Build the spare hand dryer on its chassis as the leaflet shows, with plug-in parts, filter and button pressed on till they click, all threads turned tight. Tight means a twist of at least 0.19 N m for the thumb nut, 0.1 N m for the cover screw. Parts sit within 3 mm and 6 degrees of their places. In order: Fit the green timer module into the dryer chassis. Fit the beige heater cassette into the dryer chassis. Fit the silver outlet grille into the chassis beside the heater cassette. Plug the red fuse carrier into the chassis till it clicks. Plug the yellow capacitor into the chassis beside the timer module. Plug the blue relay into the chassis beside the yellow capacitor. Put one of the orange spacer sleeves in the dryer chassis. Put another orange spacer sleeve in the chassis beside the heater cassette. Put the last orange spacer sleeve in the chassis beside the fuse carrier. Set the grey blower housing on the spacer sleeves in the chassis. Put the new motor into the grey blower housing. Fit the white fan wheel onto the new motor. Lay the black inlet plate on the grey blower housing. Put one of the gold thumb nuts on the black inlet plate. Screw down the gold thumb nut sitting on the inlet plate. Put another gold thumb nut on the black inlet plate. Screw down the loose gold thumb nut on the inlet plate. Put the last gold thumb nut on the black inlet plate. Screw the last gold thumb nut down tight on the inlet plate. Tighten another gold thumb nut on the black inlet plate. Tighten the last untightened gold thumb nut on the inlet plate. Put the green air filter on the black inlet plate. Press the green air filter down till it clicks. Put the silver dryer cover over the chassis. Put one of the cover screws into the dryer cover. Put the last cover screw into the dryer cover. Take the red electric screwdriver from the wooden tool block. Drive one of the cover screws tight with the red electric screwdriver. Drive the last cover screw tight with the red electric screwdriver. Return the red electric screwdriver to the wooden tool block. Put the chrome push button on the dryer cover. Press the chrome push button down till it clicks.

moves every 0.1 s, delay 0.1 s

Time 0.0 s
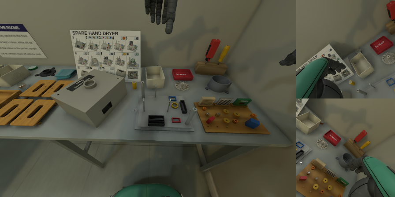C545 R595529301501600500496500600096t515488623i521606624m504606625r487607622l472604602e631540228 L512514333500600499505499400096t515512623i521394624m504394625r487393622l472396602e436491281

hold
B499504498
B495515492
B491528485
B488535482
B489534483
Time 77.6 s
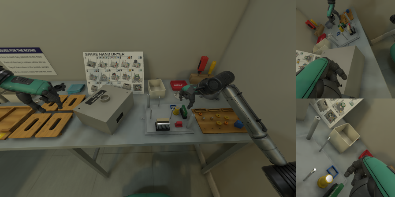C541 R556593349505600502460500592032t514514625i515579625m506543574r490540566l478539559e602585262 L407574317501600498405500468025t515481624i515425625m507457574r490460566l479461559e375536231

R553496484502487496500
R555500484502486496500
R554504484502486496500e521490467
R554507484502486496500e515493469
R554509485502486496500e511495471
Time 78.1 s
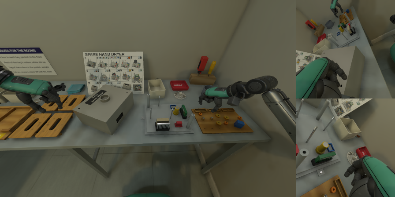C541 R581593342510599508440500580032t514514625i515579625m506543574r490540566l478539559e614580249 L406573317501600498405500468025t515481624i515425625m507457574r490460566l479461559e374536232

R554510485503486496500e507497475
R553511484503486496500e504499479
R553513484503486496500
R552514485503486496500
R548513486503487496500
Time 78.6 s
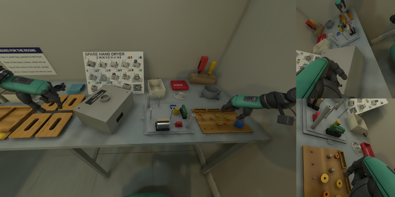C541 R613600333513598518420500560032t514514625i515579625m506543574r490540566l478539559e618579234 L406573317501600498405500468025t515481624i515425625m507457574r490460566l479461559e374536231

R538510489502490497500
R526508492501493498500
R513504496
R504501499500499499500
hold
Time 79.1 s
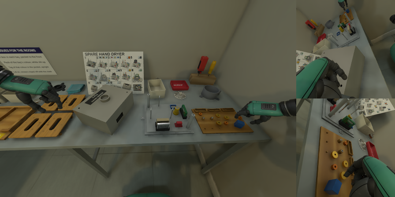C541 R625603329513597522414500550032t514514625i515579625m506543574r490540566l478539559e618578233 L406573317501600498405500468025t515481624i515425625m507457574r490460566l479461559e374536231

hold
R499507501500499499500t500505500i500495500
R498515501
R498516501500499500500t500505500i500495500
R499512501500499500500t500505500i500495500
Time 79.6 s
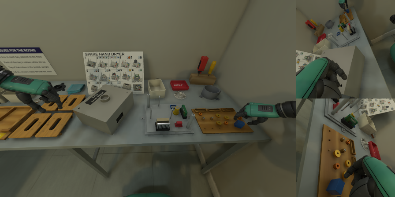C541 R624607330514597522413501549026t515518625i515575625m506543574r490540566l478539559e618579233 L406573317501600498405500468025t515481624i515425625m507457574r490460566l479461559e374536231

R500506500t500504500i500495500
Rt500504500i500495500
Rt500505500i500494500
Rt500505500i500494500
Rt500505500i500494500
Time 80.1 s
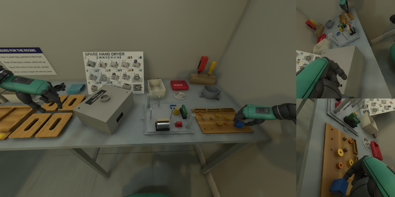C541 R624609330514597522413501549016t515524625i515568626m506543574r490540566l478539559e617580233 L406573317501600498405500468025t515481624i515425625m507457574r490460566l479461559e374536231

Rt500503499i500496499
Rt501510497i501490497m500500498r500501498l501500499
Rt501516495i502484495m500500497r500500497l501500497
Rt502518495i503483495m500500497
Rt502518495m500500497r500500497
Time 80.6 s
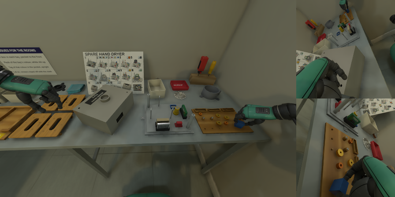C541 R624609330514597522413501549014t515526624i515565625m506543572r490540564l479539557e617580233 L406573317501600498405500468025t515481624i515425625m507457574r490460566l479461559e374536231

Rm500500497r500500497l500500498
Ri502483494m500500497l500500498
Rm500500497r500500497l500501498
hold
R499498501500499500500m500500497r500500497l500501498
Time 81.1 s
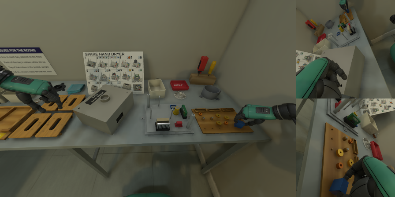C541 R624609330514597522413501549013t515526624i516565625m506543567r491540560l479540554e617580233 L406573317501600498405500468025t515481624i515425625m507457574r490460566l479461559e374536231

R494491503
R487483505500497500500
R474476510500495500500m500501498r499501499l500501498
R462473515500493500500
R455473518500491500500
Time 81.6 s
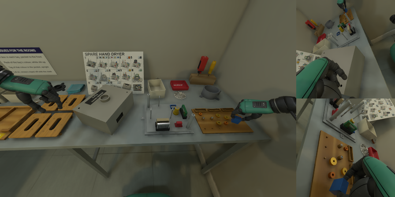C541 R616602333513596523410501544014t515526624i515565625m506544564r490540557l478541552e618578236 L406573317501600498405500468025t515481624i515425625m507457574r490460566l479461559e374536232

R453475519500490501500m500501499r500501499
R452477520500490501500
R451480520500490501500
R450482521501490501500r500502499
R449483521501490501500
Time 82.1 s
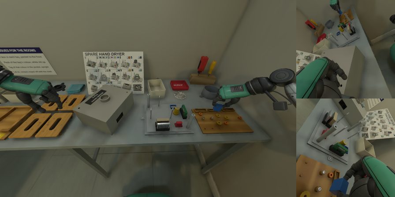C541 R588589345508597524403502525014t515526624i515565625m506545563r490542556l478542551e617573254 L406573317501600498405500468025t515481624i515425625m507457574r490460566l479461559e374536232

R448486521501490500500
R448489521500490500500
R448493522500489501500
R448498522500489501500
R449507521501490501500
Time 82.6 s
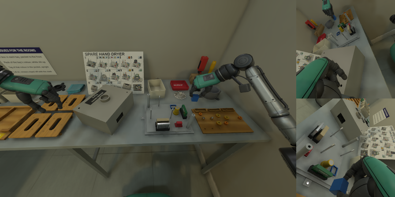C541 R563584355504597525400502508014t515526624i515565625m506545563r490543556l478542551e607573271 L407573317501600498405500468025t515481624i515425625m507457574r490460566l479461559e374536231

R453517519501491500500
R464531514501493500500
R477541509501496501500
R490538504501498501500
R498527501
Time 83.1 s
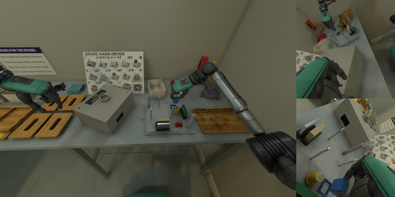C541 R543600363500597526400501495014t515526624i515565625m506545563r490543556l478542551e592577280 L407573317501600498405500468025t515481624i515425625m507457574r490460566l479461559e374536231

R501514499500500500500
R500505499
hold
hold
R501499499502500501500
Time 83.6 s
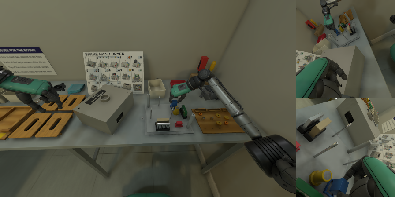C541 R543603363500597526400501495014t515526624i515565625m506545563r490543556l478542551e592578279 L406573317501600498405500468025t515481624i515425625m507457574r490460566l479461559e374536231

R502500499503500502500
R502502499502500502500
R501505500501500502500
R500506500
R500506500
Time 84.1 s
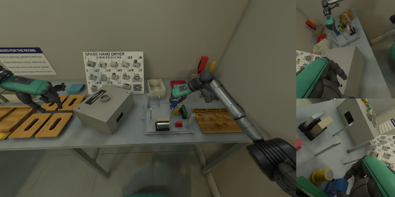C541 R543605363497596529400499494014t515526624i515565625m506545563r490543556l478542551e593580278 L406573317501600498405500468025t515481624i515425625m507457574r490460566l479461559e374536231

hold
R500501499
hold
hold
hold
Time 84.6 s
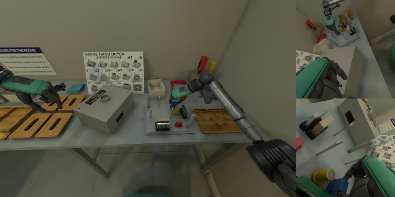C541 R543606363497596529400499494014t515526624i515565625m506545563r490543556l478542551e593580277 L406573317501600498405500468025t515481624i515425625m507457574r490460566l479461559e374536231

R501504500t503529490i505472489m500500501r500500501l500500501
R502508500t505542480i508460478
R502511499t506544478i509458476
R503514499r500500499
R503517499t507542479i509457475m500500499l500500499
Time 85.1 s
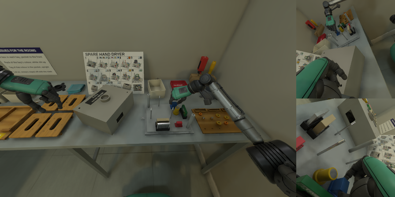C541 R544608363497595530400498494012t513529623i515567625m506545564r490543557l478542552e593581277 L407573317501600499405500468025t515481624i515425625m507457574r490460566l479461559e375536232

R503519500t508540481i510455475
R502518500499500499500t508540480i510454476
hold
hold
R500508500t506531487i507463485
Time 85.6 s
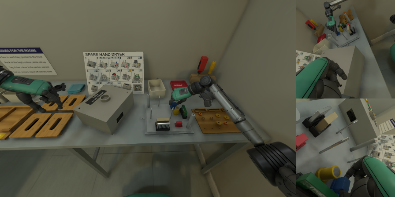C541 R544609363496595531400498495011t512531622i514569625m506545562r490543556l478542551e594582276 L407573317501600499405500468025t515481624i515425625m507457574r490460566l479461559e375536232

R498503500t502511497i502486497
R498502500t500499500i500501500
Ri500502500
Rt500500499i500503500
R499499500t500499500i500502500
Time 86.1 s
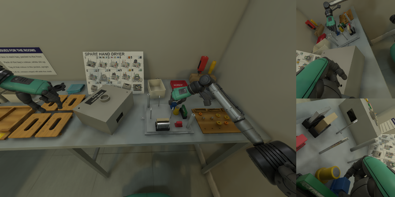C541 R544609363497596529400499495015t512528623i514571625m506545562r490543556l478542551e593581276 L406573317501600498405500468025t515481624i515425625m507457574r490460566l479461559e374536232

R500490500t501494500i500505500m500499502r500499502l500499501
R502479499499500500500t502491501m500499506
R511467497495500500500t503491501i501502500r500498506l501498505
R522463494490500499500t502496501m500500506r500499504l501499504
R536473490485500499500m500500506l500500504
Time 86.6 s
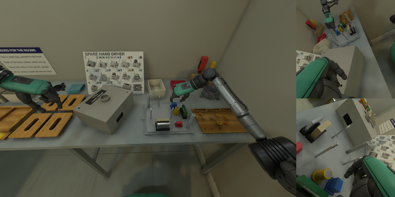C541 R547599361498597524400499495026t514519624i515575625m506544568r490541560l478540554e594578278 L407573317501600498405500468025t515481624i515425625m507457574r490460566l479461559e374536231

R546488487481500499500r500500502l501500504
R550503486479500498500m500500503l501499504
R549514486478500498500r500500502
R545523487480499498500m500500501r500500502e502485507
R539527489483499498500r500500502e501485507
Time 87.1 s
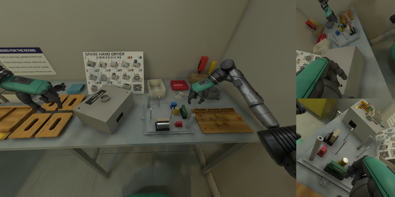C541 R571598353500599489400499495026t514519624i515575625m506544574r490541563l479539559e598569282 L406573317501600498405500468025t515481624i515425625m507457574r490460566l479461559e374536231

R527525492489500498500r500500502
R515520495494500499500
R505512498
hold
hold
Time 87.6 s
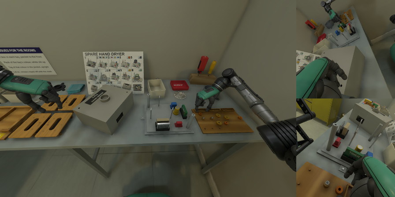C541 R581608350501597475400500494026t514519624i515575625m506544574r490541565l479539559e597565285 L406573317501600498405500468025t515481624i515425625m507457574r490460566l479461559e374536231

Rr500500501
R500501500t501502500i500498500
R500508500t501504500i500496500
R500515500499500500500
R500516499t500504500i500497500
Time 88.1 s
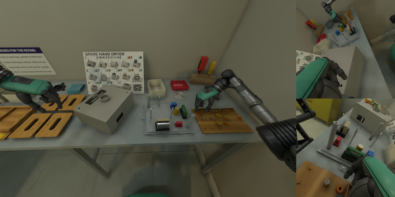C541 R581610350502597475400500494022t515521624i515572625m506544574r490541566l479539559e597566285 L406573317501600498405500468025t515481624i515425625m507457574r490460566l479461559e374536231

R500512500t500503500i500497500
R500507500t500503500i500497500
Rt500503500i500497500
Rt500503500i500497500
Rt500504500i500497500
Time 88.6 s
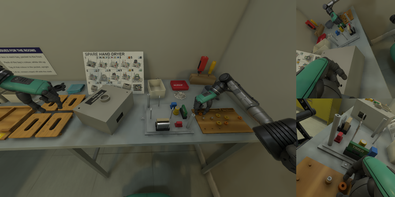C541 R581614350502597474400500494017t515524624i516568625m506544574r490541566l479539559e595567286 L407573317501600498405500468025t515481624i515425625m507457574r490460566l479461559e374536232

Ri500497500
Rt499505500i499497500
Rt500505500i500497500
Rt500506500i500496501
Rt499507499i500496500
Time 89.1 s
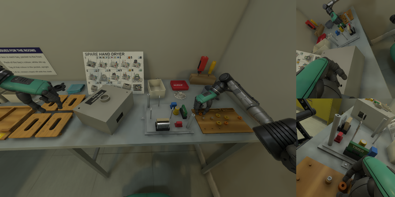C541 R581614350502597474400500494013t515526625i515564625m506544574r490541566l479539559e595567286 L406573317501600498405500468025t515481624i515425625m507457574r490460566l479461559e374536232

Rt499508499i500495500
Rt500508499i501494500
R499501499t500507499
Rt500507499i501496500
Rt500507498i500494498r500500499
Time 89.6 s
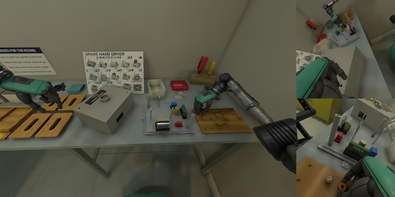C541 R581614350502597474400500494007t515529625i516558626m506544574r490541566l479539559e596567285 L406573317501600498405500468025t515481624i515425625m507457574r490460566l479461559e374536232

Rt500513496i501489496m500500497r500500497l500500498
Rt501517495i502485494
Rt501513496i502490496l501500498
Rt500504499i500497499m500500501r500500501l500500501
Rt500499500i500501500m500500502r500500502
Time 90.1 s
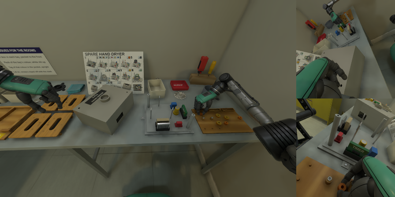C541 R581614350502597474400500494006t515530625i516557625m506544572r491540564l479539558e596567285 L406573317501600498405500468025t515481624i515425625m507457574r490460566l479461559e374536232

Rt500498500i500502500m500500502
Rt500497500i500502500l500500501
Rt500497500i500503500m500500501
Rt500494500i499507500
Rt500491500i499509500
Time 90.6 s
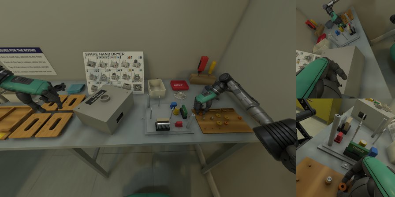C541 R581614350502597474400500494009t515528624i516561626m506544574r491540565l479539559e596567285 L407573317501600498405500468025t515481624i515425625m507457574r490460566l479461559e374536231

Ri499507500
Rt499493500
hold
Ri500503500
Rt500502500i500499500
R501500500t500508499i501493498m500500499l500500499
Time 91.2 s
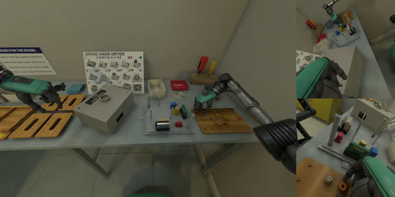C541 R581614350502597474400500494020t515520624i515567625m506544574r491540565l479539559e596567285 L407573317501600498405500468025t515481624i515425625m507457574r490460566l479461559e374536231

R503500500t501514498i502488497m500500497r499500497l501500497
R503500500t501515497i502487496
R503500500t501511498i501492498m500500497r500500497l501501497
Rt499495502i498510503m500500502r500500502l500500502
Rt499493502i498512503r500500502l500500502
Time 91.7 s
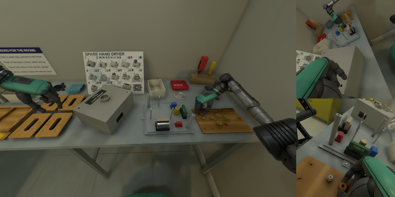C541 R582615350501597474400500494005t516531623i517559623m507544571r490540563l479539556e596566285 L406573317501600498405500468025t515481624i515425625m507457574r490460566l479461559e374536231

Rt499492502i498513502
Rt499493501i499506500m500500501r500500502l500500502
hold
Ri500499500
Rt499503500i500497500
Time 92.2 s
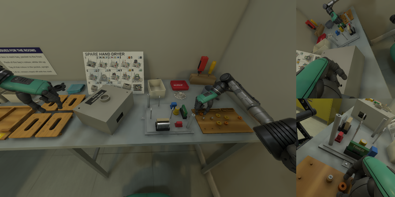C541 R582614350502597474400500494017t515525625i515571626m507544574r490540566l479539560e596566286 L407573317501600498405500468025t515481624i515425625m507457574r490460566l479461559e374536232

Rt499505500i500494500
Rt500505500i501493500
Rt500506500i501494500
Rt500506500i501494500
R499501500t500507500i500494500
